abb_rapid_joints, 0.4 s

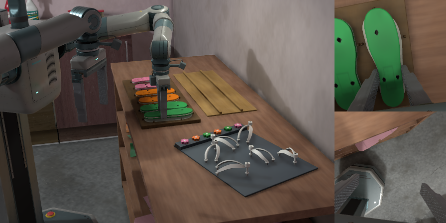R joints 120 56 -96 120 -66 98 -115, 474 -292 250, 0 0 -100, 0 -100 0, 128. L joints 98 44 -103 121 -89 81 -76, 514 203 40, 0 0 -100, 48 -88 0, 45. Torso joints 622. Base. Camera 1076 -1412 753, -29 88 -38, 95 31 -3
T_ROB_R: MoveAbsJ [120.3,56.3,-95.8,119.9,-65.7,98.4,-115.5], vmax, fine, tool0;
T_ROB_R: g_MoveTo 128.0;
T_ROB_L: MoveAbsJ [97.9,44.4,-103.1,120.8,-89.2,80.6,-75.7], vmax, fine, tool0;
T_ROB_L: g_MoveTo 45.4;
Set_torso [621.6];
Set_base [0.0,0.0,0.0];

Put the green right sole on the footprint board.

T_ROB_L: MoveAbsJ [96.9,44.3,-103.5,120.6,-90.2,80.1,-75.6], vmax, fine, tool0;
T_ROB_L: g_MoveTo 70.4;
